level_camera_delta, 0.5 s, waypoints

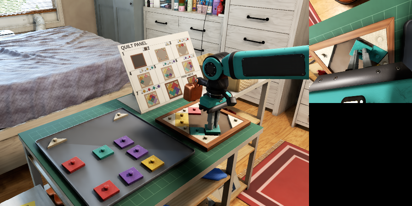R 208 514 834, 0 100 0, -80 0 -60, 13. Camera 1411, 0 45 89, 100 1 0

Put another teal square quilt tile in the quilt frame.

R497509493500500500497
